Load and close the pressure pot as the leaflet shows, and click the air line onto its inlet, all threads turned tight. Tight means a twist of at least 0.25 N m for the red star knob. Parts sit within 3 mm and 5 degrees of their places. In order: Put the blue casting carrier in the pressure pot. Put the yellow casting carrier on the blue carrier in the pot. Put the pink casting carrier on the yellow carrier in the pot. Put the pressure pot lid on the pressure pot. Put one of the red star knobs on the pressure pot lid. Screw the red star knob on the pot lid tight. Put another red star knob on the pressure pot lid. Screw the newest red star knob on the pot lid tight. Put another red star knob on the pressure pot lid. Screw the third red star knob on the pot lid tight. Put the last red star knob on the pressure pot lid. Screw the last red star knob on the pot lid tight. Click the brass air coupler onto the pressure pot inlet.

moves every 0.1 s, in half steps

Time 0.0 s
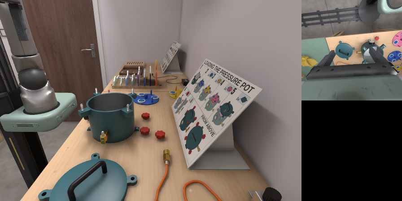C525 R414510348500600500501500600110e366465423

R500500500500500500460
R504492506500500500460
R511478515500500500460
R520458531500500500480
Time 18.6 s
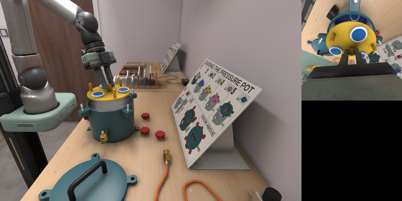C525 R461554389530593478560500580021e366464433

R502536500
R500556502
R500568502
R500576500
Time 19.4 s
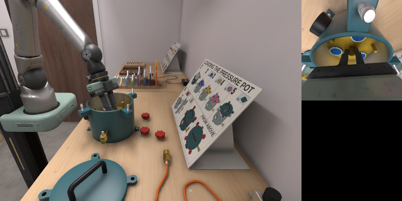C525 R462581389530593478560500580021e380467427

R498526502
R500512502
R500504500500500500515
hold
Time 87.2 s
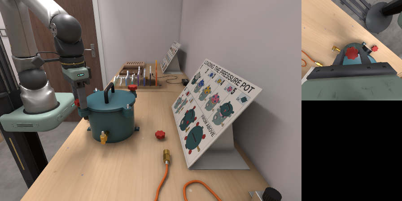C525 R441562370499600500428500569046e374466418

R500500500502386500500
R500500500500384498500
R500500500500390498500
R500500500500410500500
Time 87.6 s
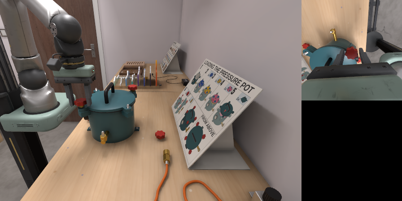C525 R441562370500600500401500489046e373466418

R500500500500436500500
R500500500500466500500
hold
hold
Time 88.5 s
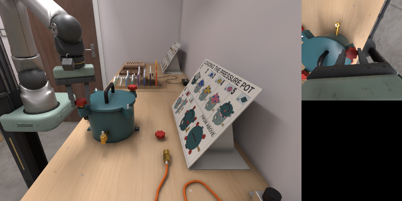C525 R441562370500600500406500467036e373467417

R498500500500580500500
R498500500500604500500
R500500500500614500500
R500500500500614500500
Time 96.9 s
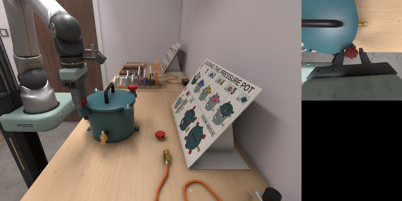C525 R441562370500600500518500402046e377466422

R500500500500386500500
R500500500500386500500
R500500500502386500500
R500500500502386500500
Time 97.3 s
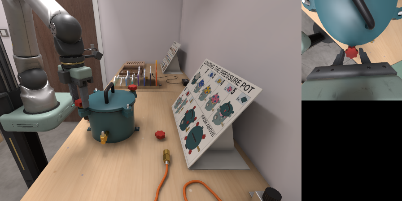C525 R441562370500600500587500451046e377466422

R500500500500386500500
R500500500500384500500
R500500500502386500500
R500500500502386500500
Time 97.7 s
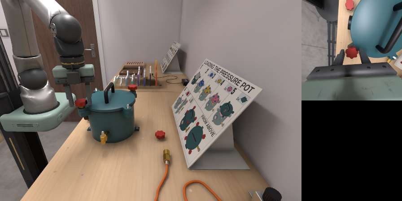C525 R441562370500600500593500537046e376466421

R500500500500386500500
R500500500500386500500e492500492
R500500500500386500500
R500500500502386500500
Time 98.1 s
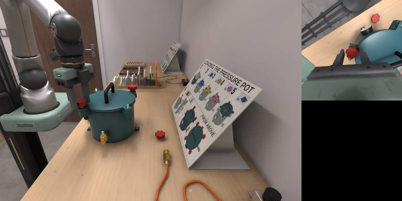C525 R441562370500600500540500592046e375466420

R500500502502386500500
R500500500500386498500
R500500500500386498500
R500500500500386500500
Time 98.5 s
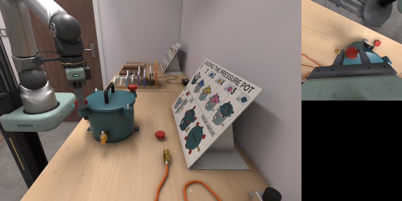C525 R441562370500600500445500583046e374466419

R500500498500384500500
R500500500500384500500
R500500500500386500500
R500500500500390500500
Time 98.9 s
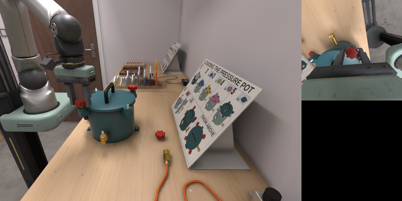C525 R441562370500600500400500509046e374466418

R500500500500412500500
R500500500502438500500
R500500500502466500500
hold
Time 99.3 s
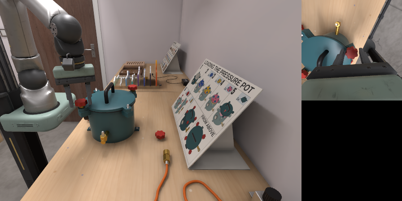C525 R441562370500600501409500460046e373467417

hold
R500500500498524500486
R500500500498552500500
R500500500500582500500
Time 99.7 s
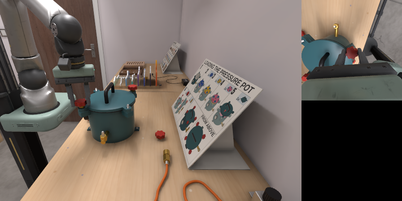C525 R441562370500600500403500478037e373466418

R498500500500604500500
R500500500500612500494
R500500500500616500500e498500500
R500500500498616500500
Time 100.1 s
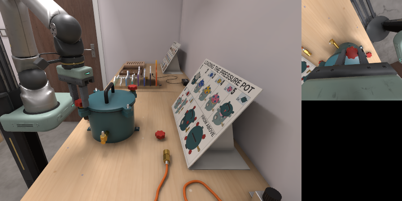C525 R441562370500600500419500558037e374466418

R500500500498614500500
R500500500500614500500
R500500500500614500500
R500500500500614500500
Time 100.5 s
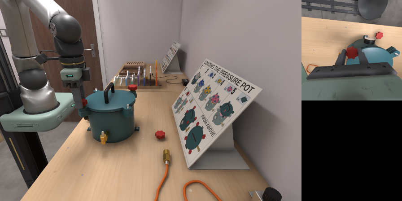C525 R441562370500600500493500600037e375466419

R500500498498614500500
R500500498498614500500
R500500498498616500500
R500500498498616502500
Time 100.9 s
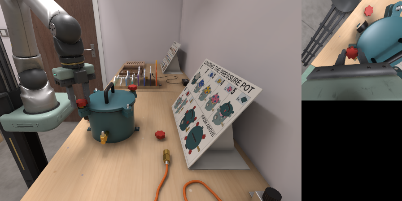C525 R441562371500600500573499568037e375466421

R500500498500614502500
R500500498498614502500
R500500498498616502500
R500500498498616502500
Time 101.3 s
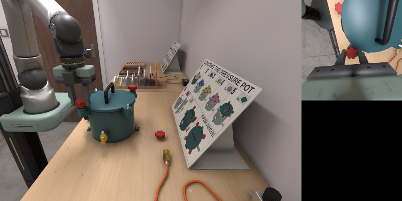C525 R441562371500600500599500486037e376466422

R498500498498614502500
R498500498500614502500
R498500498500614502500
R498498498500614502500e500500498
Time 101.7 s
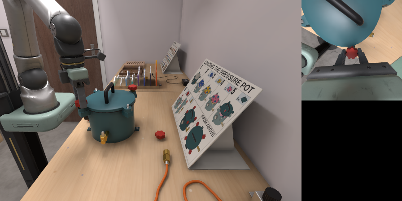C525 R441562371501600500552500414037e377466423

R498498498500612502500
R498498498500590502500
R498498498500560502510
R498498498500512502500
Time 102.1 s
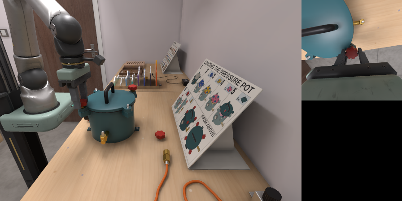C525 R441562370500600500486500401047e377466423

R498500500500462500500
R500502502500424500500
R500500500500402500500
R500500500502392500500
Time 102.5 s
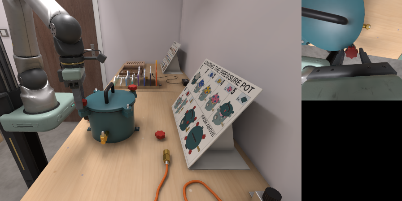C525 R441562370500600500536500407047e377466422

R500500500502392500500
R500500500500392500500
R500500500500392500500
R500500502500392500500
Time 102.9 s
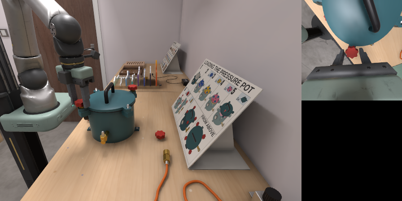C525 R441562370500600500594500465047e376466422

R500500500500390500500
R500500500500392500500
R500500500500392500500
R500500500500392500500
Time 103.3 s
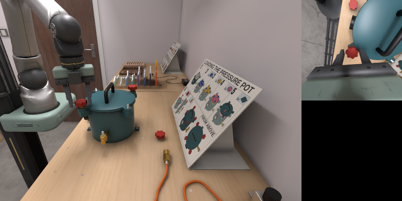C525 R441562370500600500589500546047e376466421

R500500500500392500500
R500500500500390500500
R500500500500390502500
R500500500500392502500e495500488
